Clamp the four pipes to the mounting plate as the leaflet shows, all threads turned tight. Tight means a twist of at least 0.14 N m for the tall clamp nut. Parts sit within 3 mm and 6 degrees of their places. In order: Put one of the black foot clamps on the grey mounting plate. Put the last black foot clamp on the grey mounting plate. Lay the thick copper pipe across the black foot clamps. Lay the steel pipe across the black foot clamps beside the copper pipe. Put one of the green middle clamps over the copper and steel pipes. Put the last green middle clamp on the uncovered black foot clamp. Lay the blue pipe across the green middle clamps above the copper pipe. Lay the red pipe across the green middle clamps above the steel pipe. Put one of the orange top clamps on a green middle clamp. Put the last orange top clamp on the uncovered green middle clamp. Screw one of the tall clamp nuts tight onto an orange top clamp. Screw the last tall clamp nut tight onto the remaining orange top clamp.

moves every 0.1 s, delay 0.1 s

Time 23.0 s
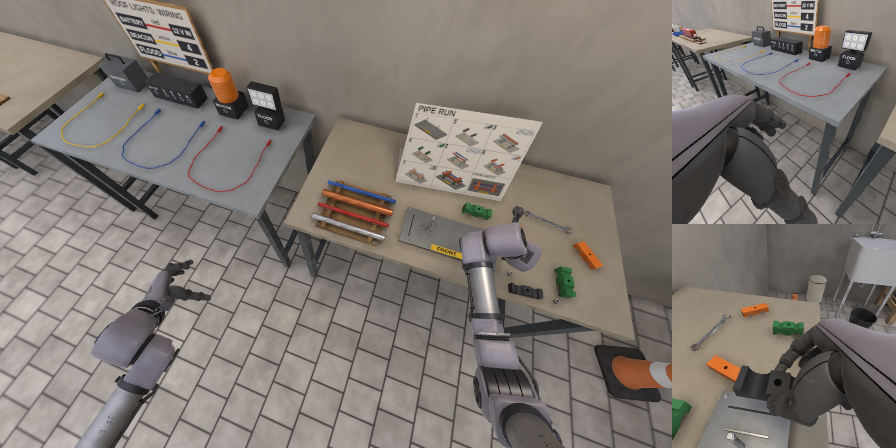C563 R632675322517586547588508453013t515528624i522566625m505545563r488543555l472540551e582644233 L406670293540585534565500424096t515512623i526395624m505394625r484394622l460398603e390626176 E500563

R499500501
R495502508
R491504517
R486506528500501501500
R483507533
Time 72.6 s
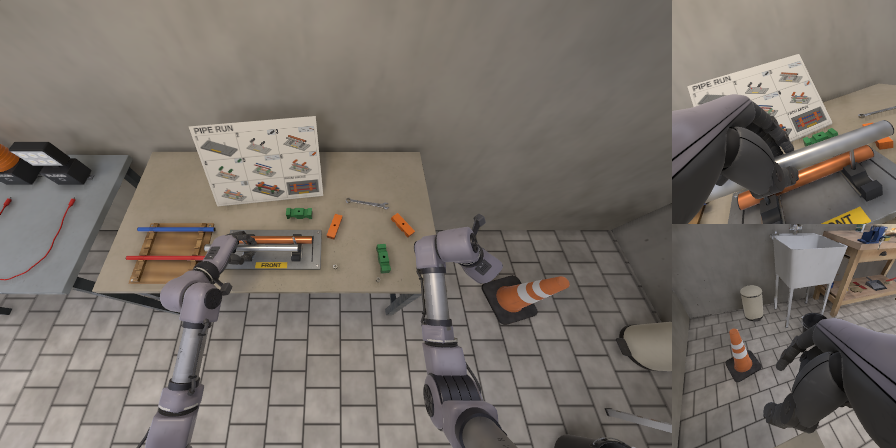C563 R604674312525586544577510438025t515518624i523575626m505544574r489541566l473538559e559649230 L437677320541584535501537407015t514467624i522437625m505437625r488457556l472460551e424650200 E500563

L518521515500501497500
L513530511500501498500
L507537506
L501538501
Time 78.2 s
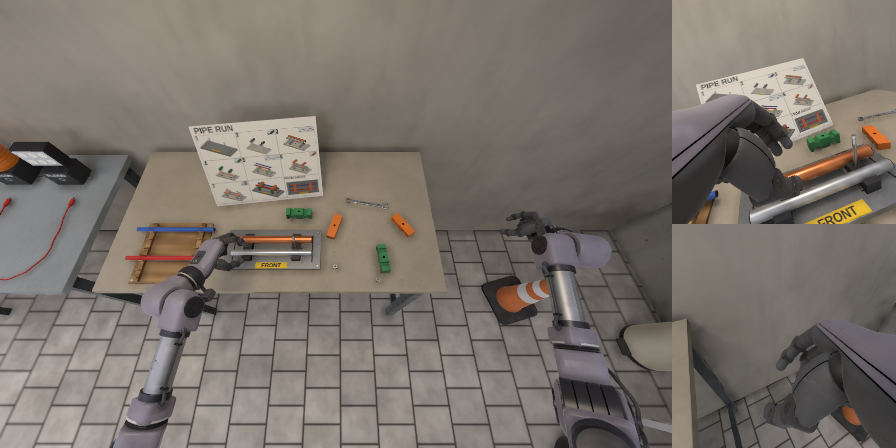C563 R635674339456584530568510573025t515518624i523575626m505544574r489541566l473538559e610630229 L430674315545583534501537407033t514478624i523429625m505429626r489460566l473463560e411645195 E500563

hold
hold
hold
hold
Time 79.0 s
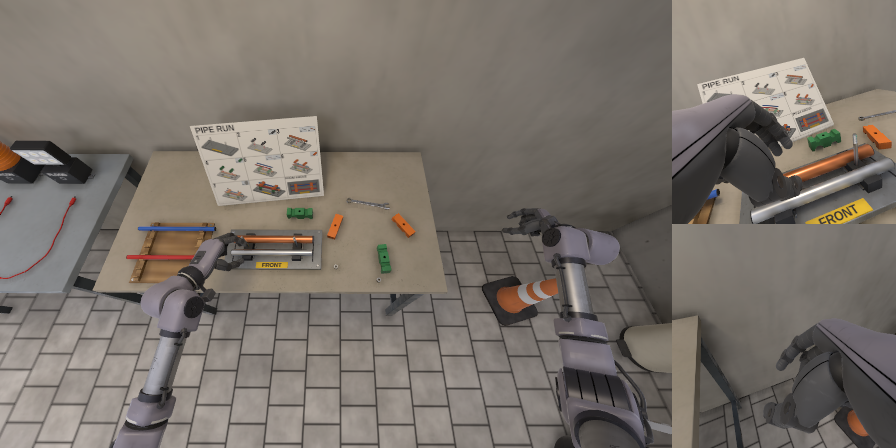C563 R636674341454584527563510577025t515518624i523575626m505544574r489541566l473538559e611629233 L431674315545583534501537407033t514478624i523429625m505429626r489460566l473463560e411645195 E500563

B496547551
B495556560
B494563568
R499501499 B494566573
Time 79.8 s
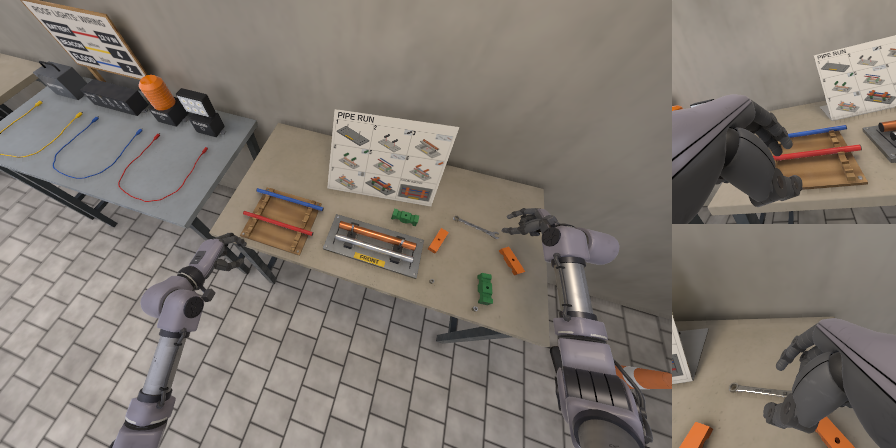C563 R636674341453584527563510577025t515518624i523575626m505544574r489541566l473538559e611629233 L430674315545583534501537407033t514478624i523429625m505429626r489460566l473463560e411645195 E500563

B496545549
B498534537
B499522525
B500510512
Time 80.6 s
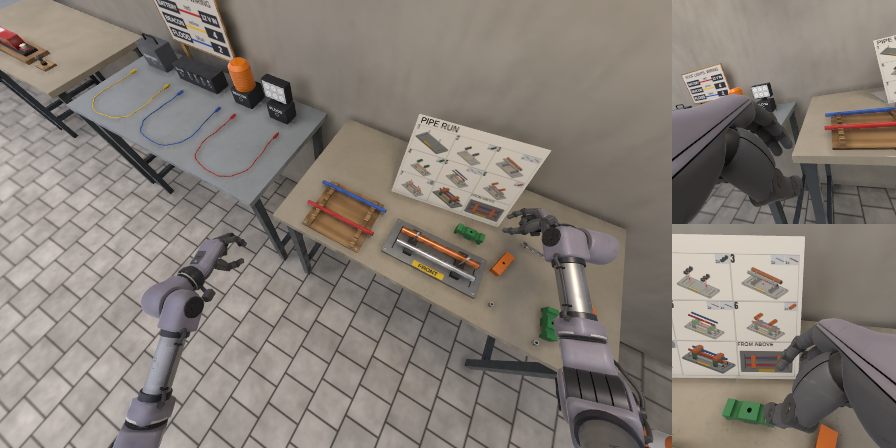C563 R636674341454584527563510577025t515518624i523575626m505544574r489541566l473538559e611629233 L430674315545583534501537407033t514478624i523429625m505429626r489460566l473463560e411645195 E500563

hold
hold
R497508502
R494518504
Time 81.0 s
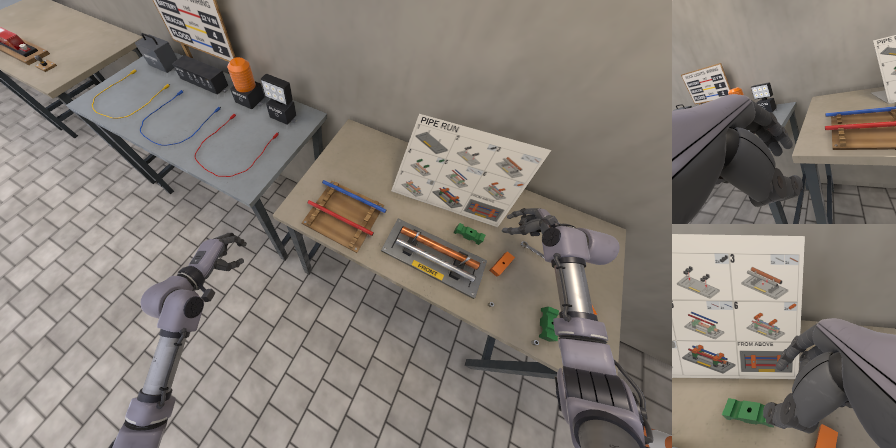C563 R636674341454584527563510577025t515518624i523575626m505544574r489541566l473538559e610629233 L430674315545583534501537407033t514478624i523429625m505429626r489460566l473463560e411645195 E500563

R490530506
R488537507
R488538508
R489536508
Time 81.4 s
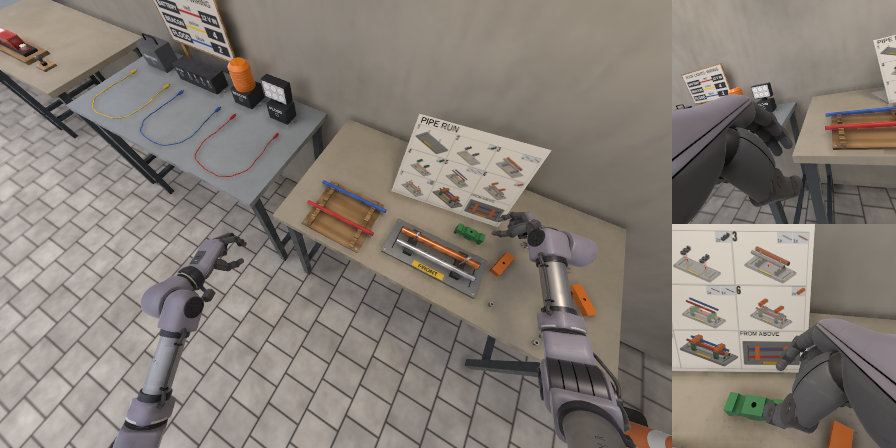C563 R633685343453584527562510577025t515518624i523575626m505544574r489541566l473538559e605631237 L430674315545583534501537407033t514478624i523429625m505429626r489460566l473463560e411645195 E500563

R491529506500499499500
R493522504
R497512502
R499505501
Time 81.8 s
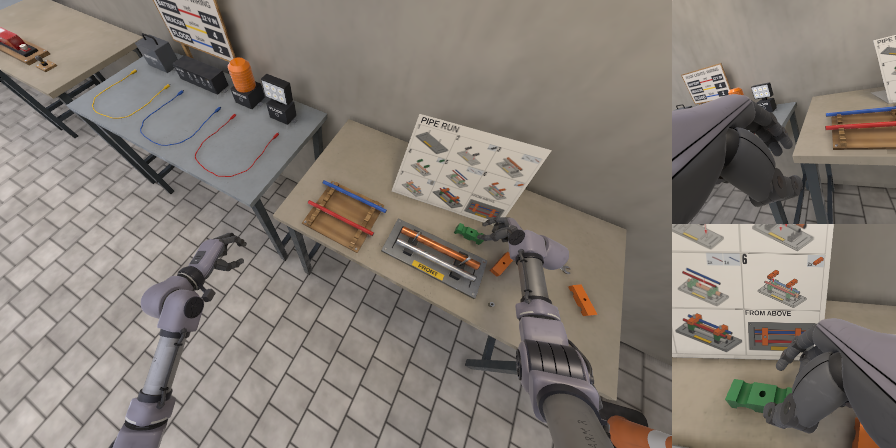C563 R629697345453584526562510578025t515518624i523575626m505544574r489541566l473538559e598632244 L430674315545583534501537407033t514478624i523429625m505429626r489460566l473463560e411645195 E500563

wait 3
R500500500
hold
R501500500
hold
hold
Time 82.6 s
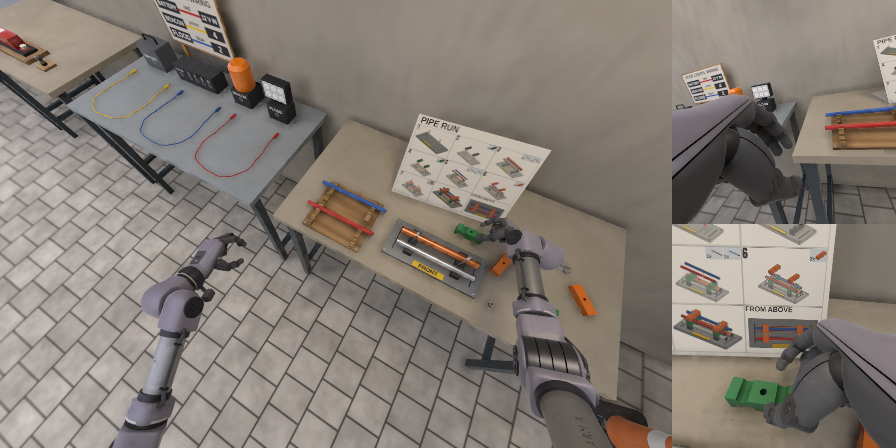C563 R629699346454585526562510578025t515518624i523575626m505544574r489541566l473538559e598631246 L430674315545583534501537407033t514478624i523429625m505429626r489460566l473463560e411645195 E500563

hold
R496508503
R492515505
R490518506
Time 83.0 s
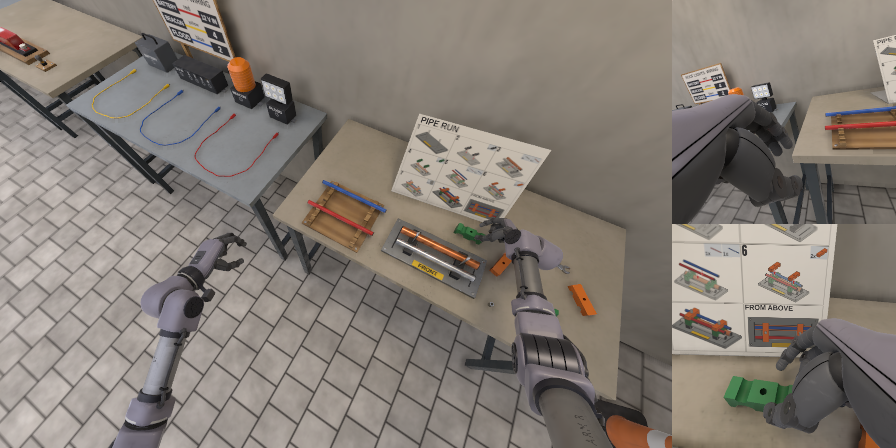C563 R627702347454585526562510578025t515518624i523575626m505544574r489541566l473538559e596631248 L430674315545583534501537407033t514478624i523429625m505429626r489460566l473463560e411645195 E500563

R492515505
R495511503
R497507502
hold
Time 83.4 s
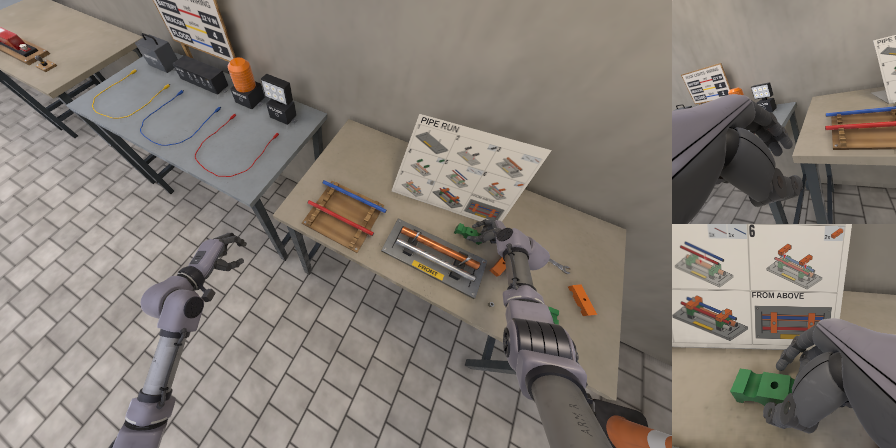C563 R625706348454585526562510578025t515518624i523575626m505544574r489541566l473538559e594629253 L430674315545583534501537407033t514478624i523429625m505429626r489460566l473463560e411645195 E500563

hold
hold
Rt500501500i500498500
Rt500505500i500494500
Rt499508500i499491500
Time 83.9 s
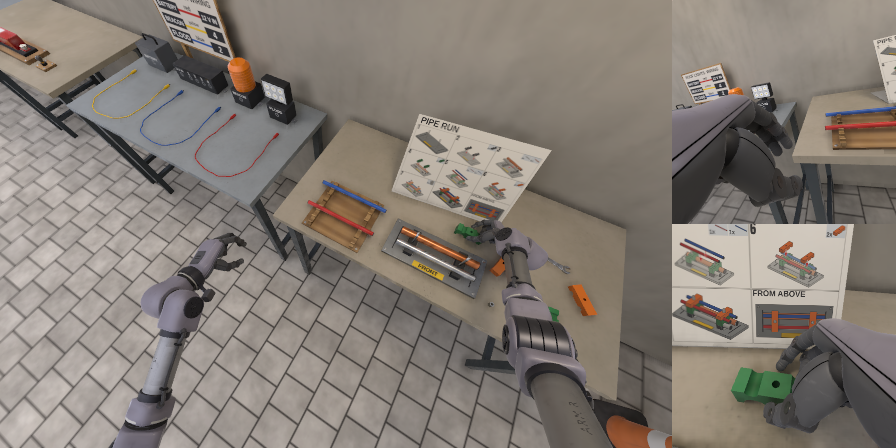C563 R625707348454585526562510578023t515520624i523572626m505544574r489541566l473538559e593628254 L430674315545583534501537407033t514478624i523429625m505429626r489460566l473463560e411645195 E500563

Rt500510500i499490500
Rt500511500i499490500
Rt501502499i500495498
Rt501510497i499487495m500500498r500500498l500500498
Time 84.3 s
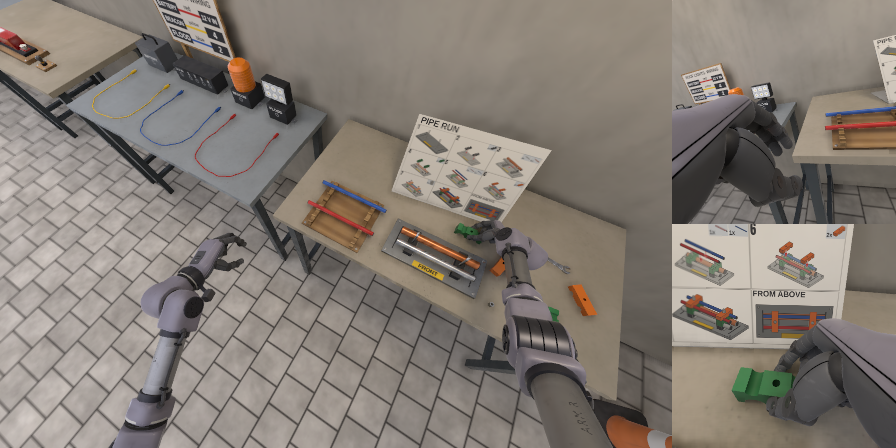C563 R625707348454585526562509578014t515526625i522566627m505544574r489541566l473538559e593628254 L430674315545583534501537407033t514478624i523429625m505429626r489460566l473463560e411645195 E500563

Rt502519494i498480492m500500497r500500497
R500499500t502523493i498479492m500500497r500500497l500500497
R500494501t503524493i498478492m500500497r500500497
R500486501t504523493m500500497r500500497l500500498
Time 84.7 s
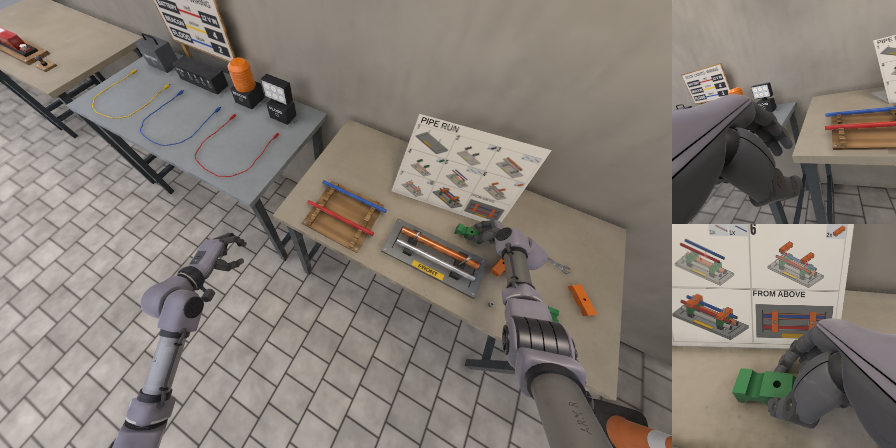C563 R625706348454585526562510578013t513526624i522564625m505544571r489541563l473538557e593628254 L430674315545583534501537407033t514478624i523429625m505429626r489460566l473463560e411645195 E500563

R500473501499501502500t506523493m500500497r500500497l500500498
R499461501496501503500m500500497r500501497l500500498
R500452498493503503500
R500450493490506503500i498478491m500500497r500501497l500501498
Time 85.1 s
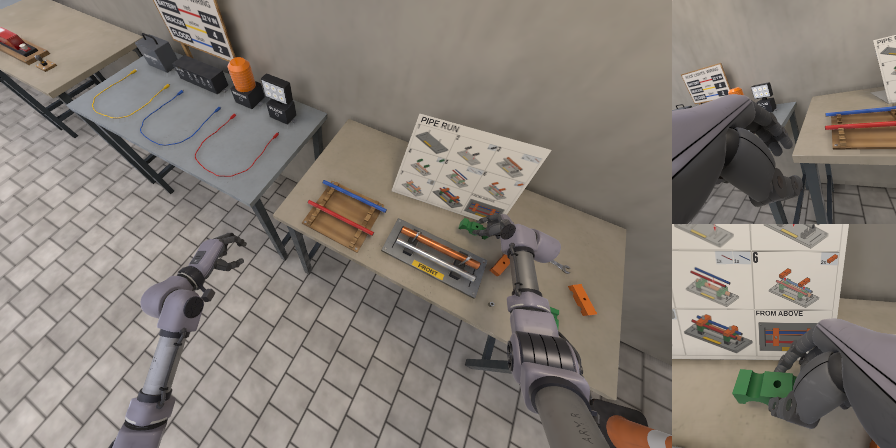C563 R624692348452585523563515576012t513526624i522564626m505544567r488542558l473538554e597632246 L430674315545583534501537407033t514478624i523429625m505429626r489460566l473463560e411645195 E500563

R498456480489508504500
R495465468490509503500m500500497r500501498l500501498
R490474459491510502500
R485478456491511501500
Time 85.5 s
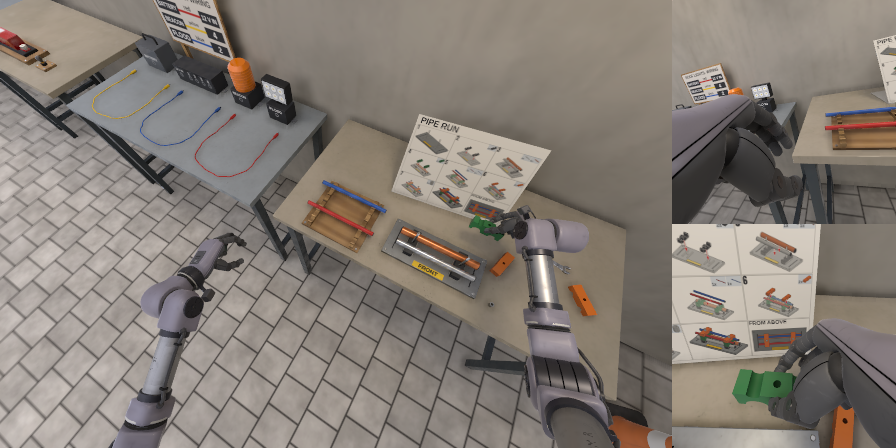C563 R622676336452586518572527564013t513526624i522564626m505544563r488543556l473539552e604634233 L430674315545583534501537407033t514478624i523429625m505429626r489460566l473463560e411645195 E500563

R484486460492513500500t506523493m500501499l500501499
R486494467493515499500
R490504477494517499500
R494510486496518499500
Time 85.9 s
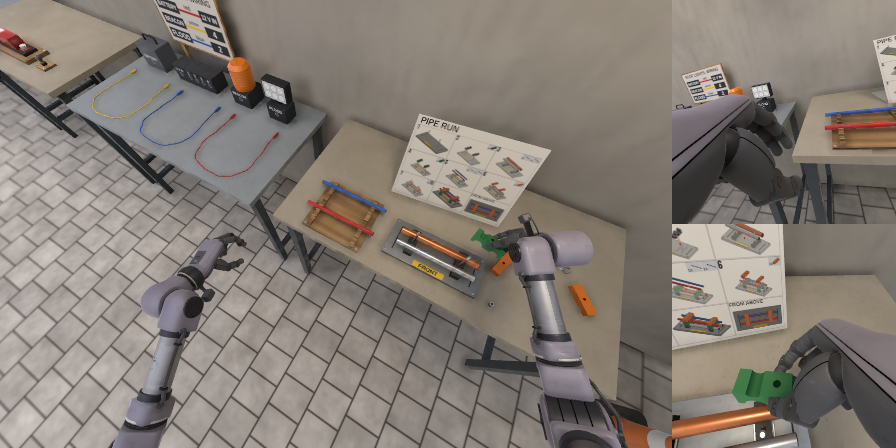C563 R618672324457588519583531547013t514526624i522564626m505545562r488543556l472540551e606636222 L430674315545583534501537407033t514478624i523429625m505429626r489460566l473463560e411645195 E500563

R496512490498519498500
R496511491498519497500
R496510490499519497500
R496508490499519497500
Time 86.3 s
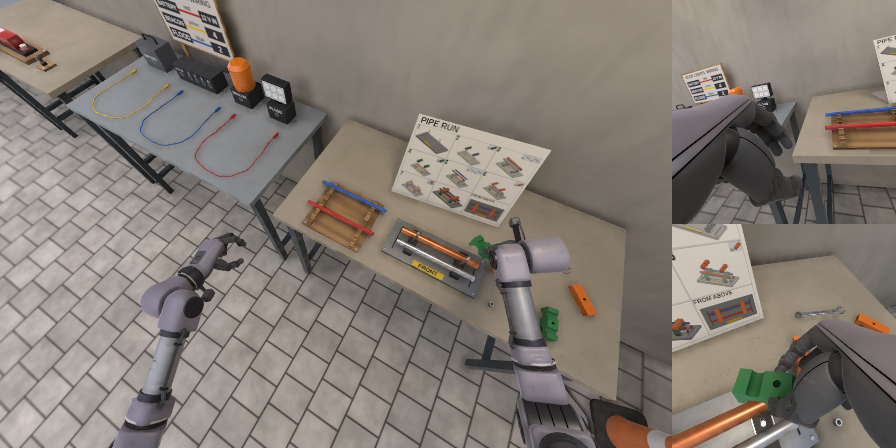C563 R616677319466590526593529522013t514526624i522564626m505545562r488543556l472540551e598641220 L430674315545583534501537407033t514478624i523429625m505429626r489460566l473463560e411645195 E500563

R496506488500518496500
R496505488501518496500
R495504488501518495500
R495502488502519495500
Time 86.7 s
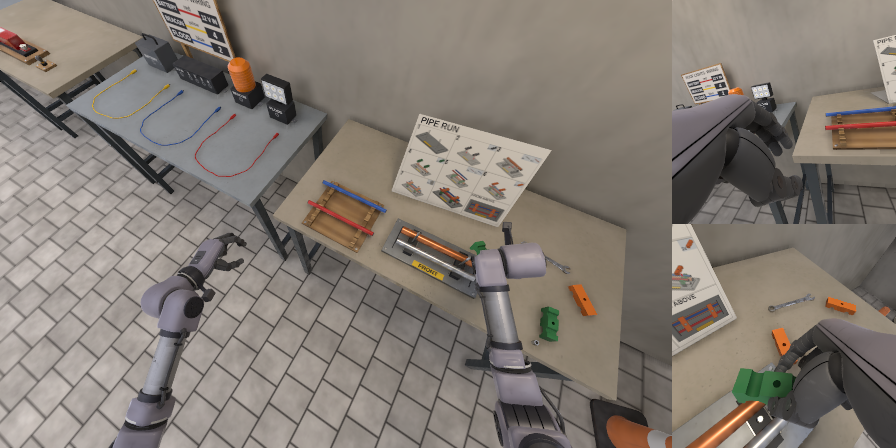C563 R615679314480591536597523494013t514526624i522564626m505545562r488543556l472540551e587647219 L430674315545583534501537407033t514478624i523429625m505429626r489460566l473463560e411645195 E500563

R495501488502519495500
R495500487502518495500
R494498486503518495500
R493497485504517494500
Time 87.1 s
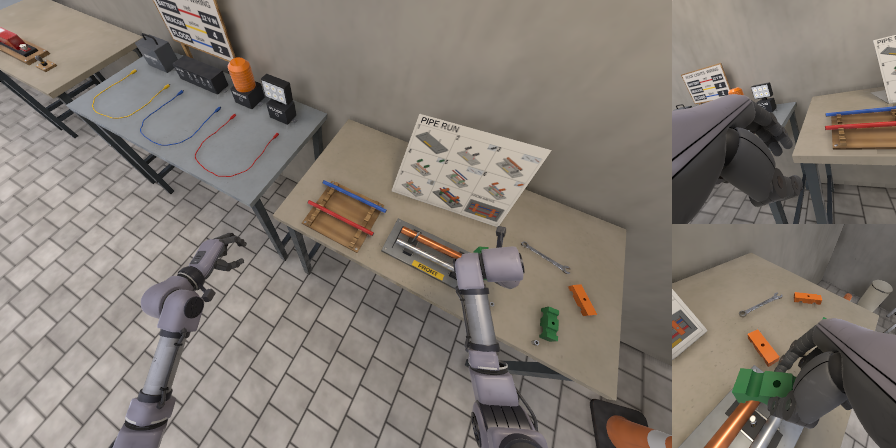C563 R614679309497591542594517470013t514526624i522564626m505545562r488543556l472540551e578650218 L430674315545583534501537407033t514478624i523429625m505429626r489460566l473463560e411645195 E500563

R493496485504518494500
R493495485504518494500
R493494487504516494500
R494494487504514494500
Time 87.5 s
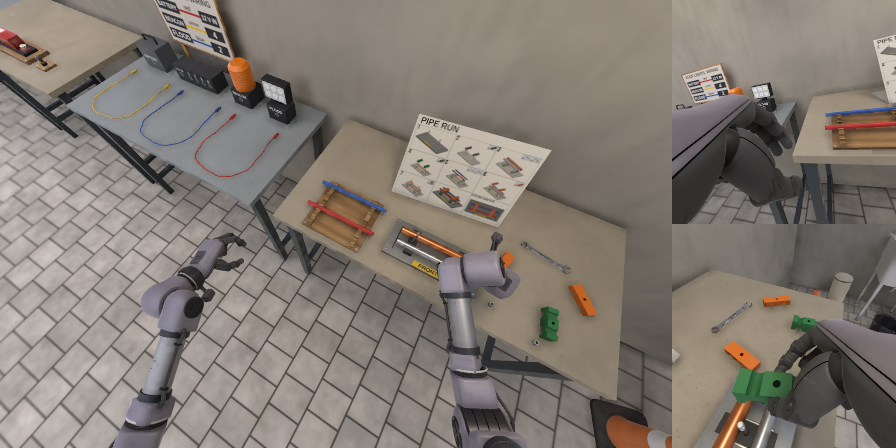C563 R612677303516587546585512448013t514526624i522564626m505545562r488543556l472540551e569651216 L430674315545583534501537407033t514478624i523429625m505429626r489460566l473463560e411645195 E500563

R494495489503511495500
R495496492503508496500
R498498495501505498500
hold
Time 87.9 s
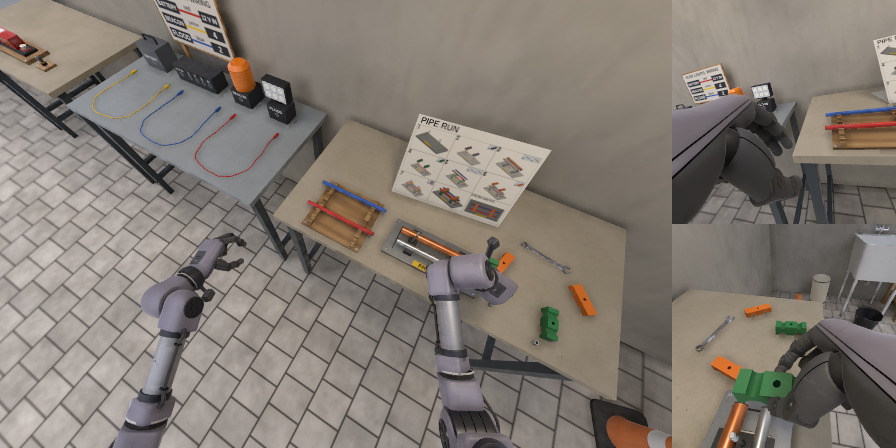C563 R610675299526584547578509439013t514526624i522564626m505545562r488543556l472540551e565652215 L430674315545583534501537407033t514478624i523429625m505429626r489460566l473463560e411645195 E500563

hold
hold
R497500510t506523493
R494501520501501501500
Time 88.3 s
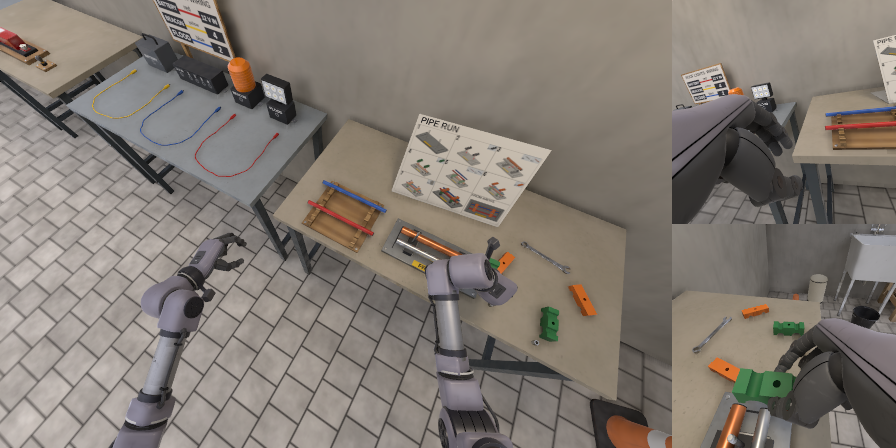C563 R610675299527585546578509438013t514526624i522564626m505545562r488543556l472540551e565652215 L430674315545583534501537407033t514478624i523429625m505429626r489460566l473463560e411645195 E500563

R492501531501502501500
R491502534501503501500
R492503530501502501500
R493504522501501501500
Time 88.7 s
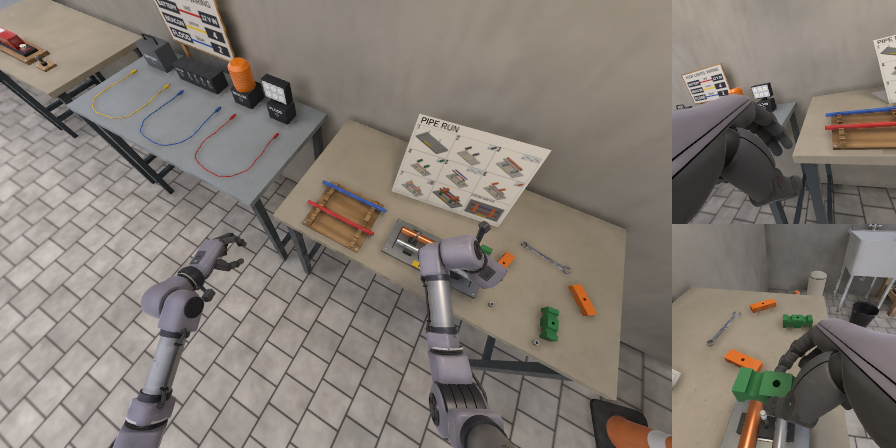C563 R606676313527584547576511436013t515526624i522564626m505545562r488543556l472540551e560650229 L430674315545583534501537407033t514478624i523429625m505429626r489460566l473463560e411645195 E500563

R497506511
R499507504
R500507500
R500505499
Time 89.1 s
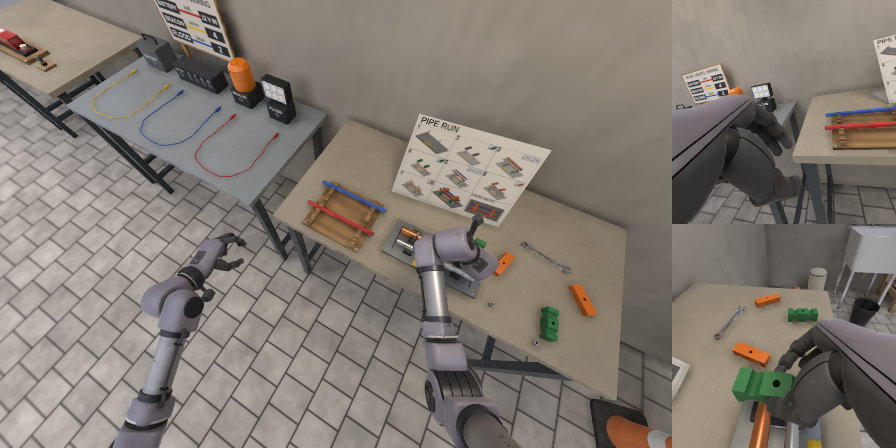C563 R606679316527584547576512436013t515526624i522564626m505545562r488543556l472540551e559649231 L430674315545583534501537407033t514478624i523429625m505429626r489460566l473463560e411645195 E500563

R500504499
R500504500
hold
hold
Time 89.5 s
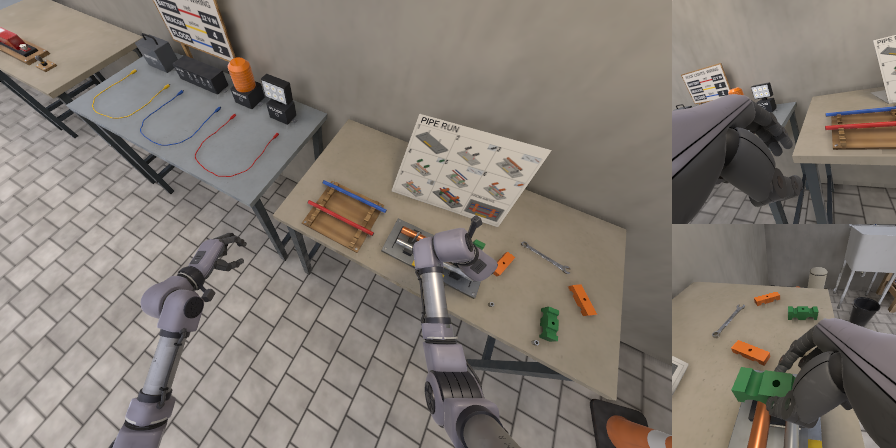C563 R606680316527584547576512436013t515526624i522564626m505545562r488543556l472540551e559649231 L430674315545583534501537407033t514478624i523429625m505429626r489460566l473463560e411645195 E500563

hold
R500508500
R500518500
R500528499500499500500
R501532500
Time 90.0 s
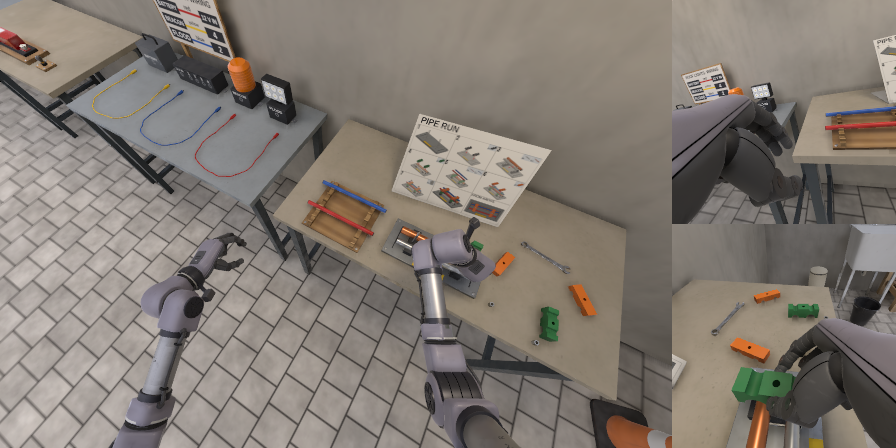C563 R605685316527584547576512436013t515526624i522564626m505545562r488543556l472540551e559649230 L430674315545583534501537407033t514478624i523429625m505429626r489460566l473463560e411645195 E500563

R501529500500499500500
R501523500500499500500
R501515499
R501509500
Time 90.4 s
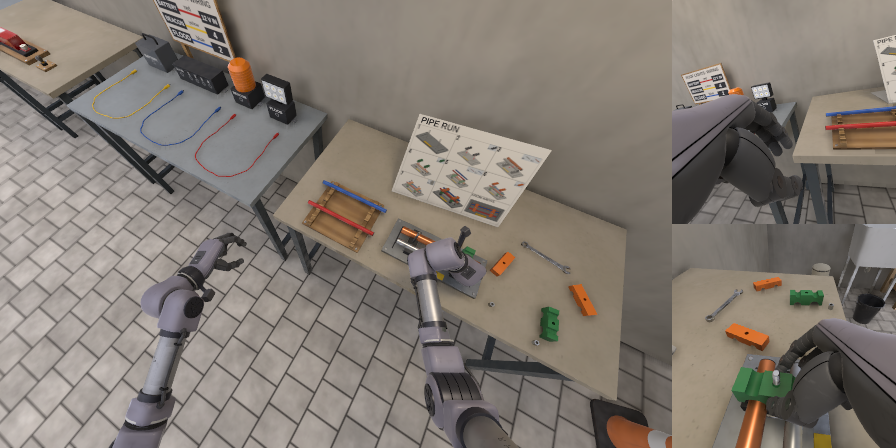C563 R605696316526584547577512437014t515526624i522564625m505545562r488543556l472540551e559649230 L430674315545583534501537407033t514478624i523429625m505429626r489460566l473463560e411645195 E500563

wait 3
Rt503518495i498484494
Rt501506499i499494499
Rt500499500i500501500
hold
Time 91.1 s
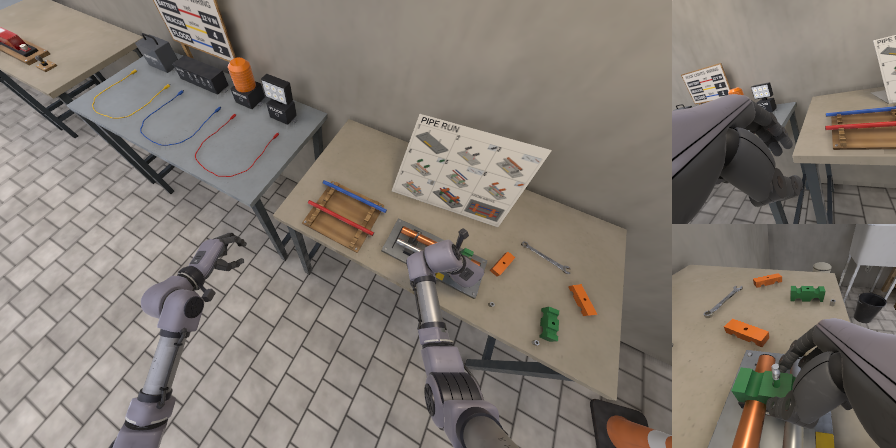C563 R606698316526584547577512437016t514523625i522565626m505545562r488543556l472540551e559649230 L430674315545583534501537407033t514478624i523429625m505429626r489460566l473463560e411645195 E500563

R500501500t501500500i500501500
Rt501500500i500501500
Rt500498500i500503500
Rt501494500i501507500m500499503r500498502l500499502
Rt501493500i501508500m500498507r500498504l500498505
R500500500t500497500m500499508r500500508l501498505
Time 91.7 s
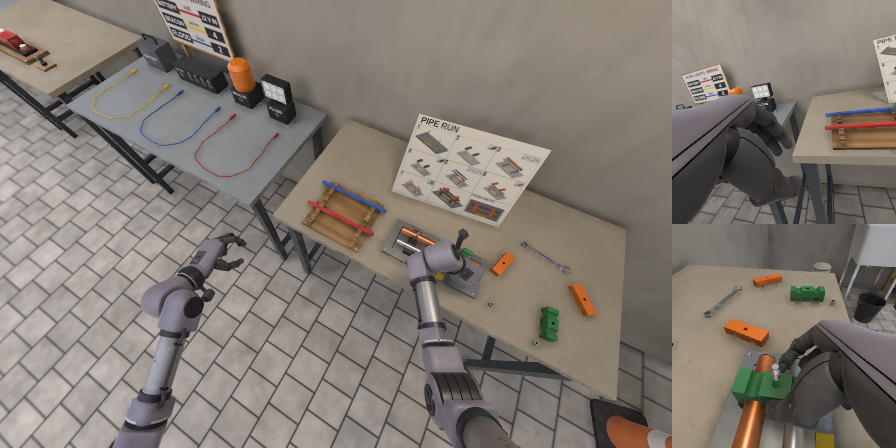C563 R606698316526584547577512437023t515519625i523571626m505544564r488541557l472539552e559649230 L430674315545583534501537407033t514478624i523429625m505429626r489460566l473463560e411645195 E500563

Rm500500506r500499509l500499505
Rm500500505l500500504
R500499500t500501500r500500507
R499492498m500500502r500500506
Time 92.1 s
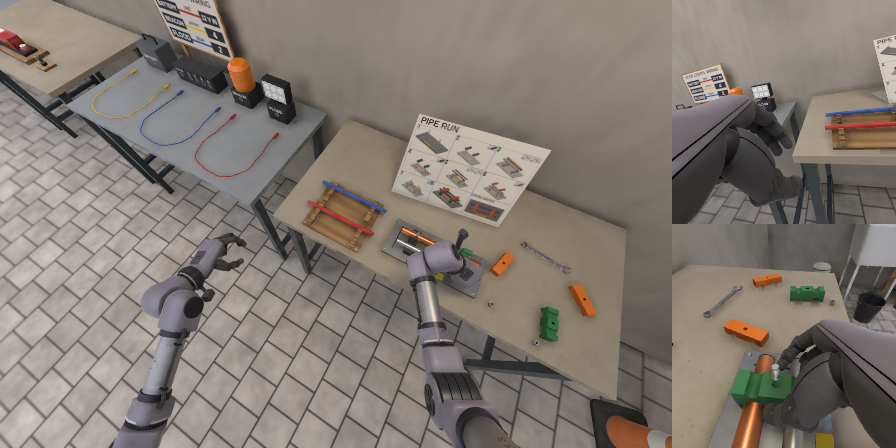C563 R606698316526584547577512437026t515518625i523575626m505543573r489540566l473538559e559649230 L430674315545583534501537407033t514478624i523429625m505429626r489460566l473463560e411645195 E500563

R497483495r500500502
R493474487r500500497
R491470481500499500500r500500496
R495470478500497500500
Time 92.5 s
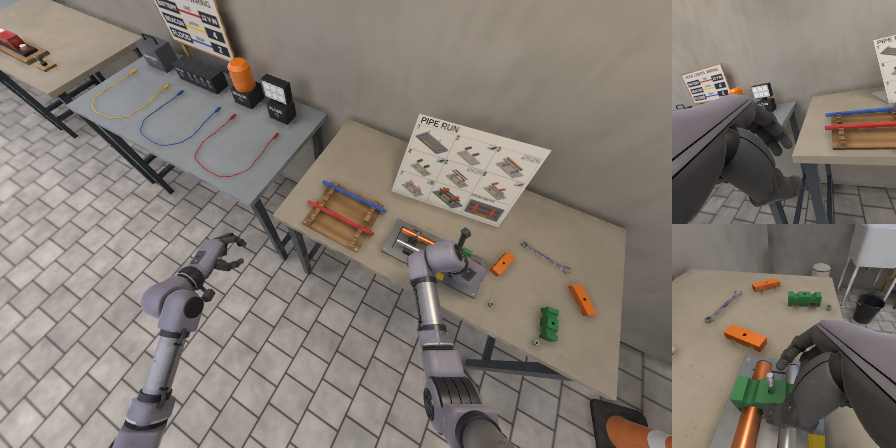C563 R604690312526584547577512437026t515518625i523575626m505543574r489540568l473538559e558651225 L430674315545583534501537407033t514478624i523429625m505429626r489460566l473463560e411645195 E500563

R503472480499495500500
R518477487498491500500
R530482493498487499500
R536485496498486499500
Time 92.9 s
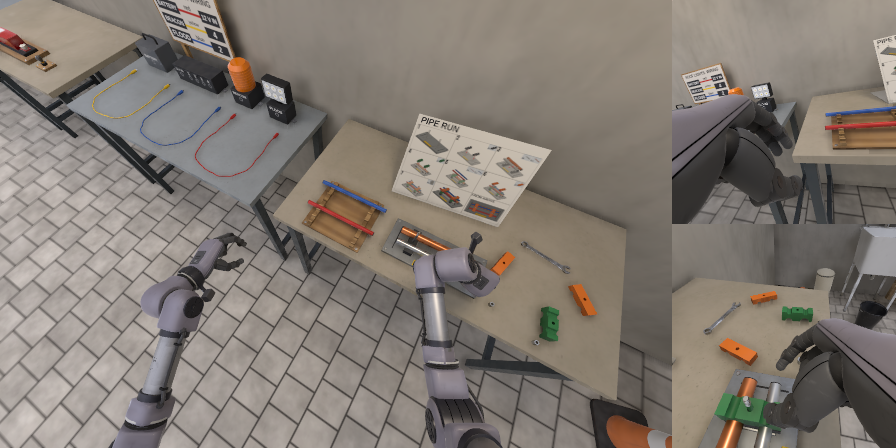C563 R607679306521585548583511445026t515518625i523575626m505543574r489540566l473538559e565652217 L430674315545583534501537407033t514478624i523429625m505429626r489460566l473463560e411645195 E500563

R533488496498487499500
R527491498499489500500
R520493498499492500500
R511496499499495500500
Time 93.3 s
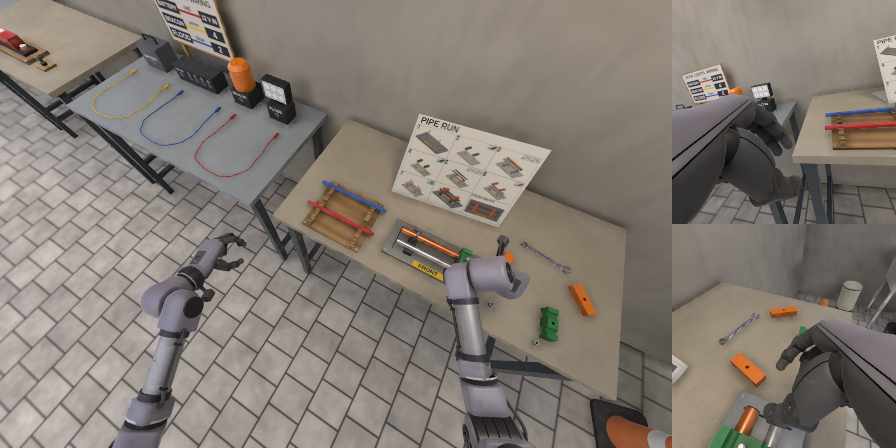C563 R618675305514586549591509459026t515518625i523575626m505543574r489540566l473538559e577650212 L430674315545583534501537407033t514478624i523429625m505429626r489460566l473463560e411645195 E500563

hold
hold
hold
B497497497
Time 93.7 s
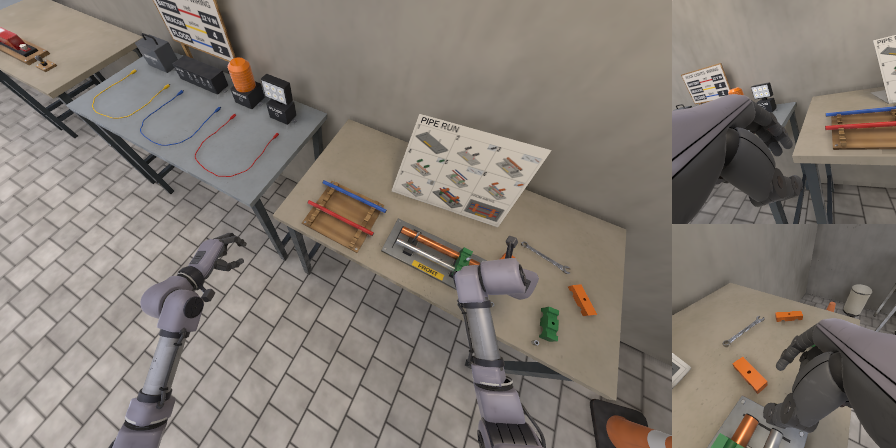C563 R621674304511586549592509463026t515518625i523575626m505543574r489540566l473538559e582649211 L430674315545583534501537407033t514478624i523429625m505429626r489460566l473463560e411645195 E500563

B489488488
B478477477
B468467467
B462460460
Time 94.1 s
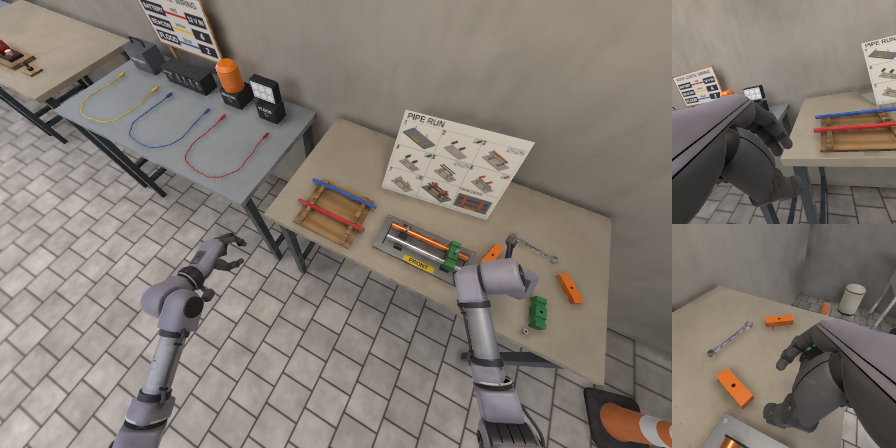C563 R621674304511586549592509463026t515518625i523575626m505543574r489540566l473538559e582649211 L430674315545583534501537407033t514478624i523429625m505429626r489460566l473463560e411645195 E500563

B461459458
B465464463
B472472471
B484484483
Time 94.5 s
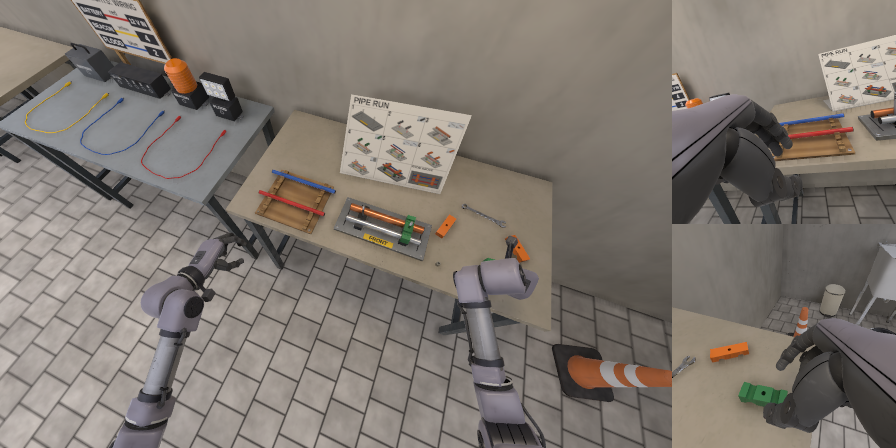C563 R621674304511586549592509463026t515518625i523575626m505543574r489540566l473538559e580649213 L430674315545583534501537407033t514478624i523429625m505429626r489460566l473463560e409645196 E500563

hold
hold
hold
hold
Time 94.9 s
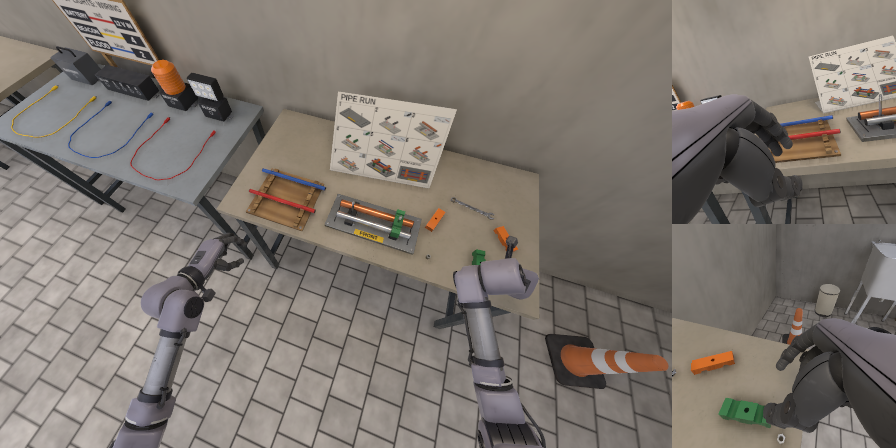C563 R621674304511586549592509463026t515518625i523575626m505543574r489540566l473538559e582649211 L430674315545583534501537407033t514478624i523429625m505429626r489460566l473463560e411645195 E500563

hold
hold
hold
R501508503
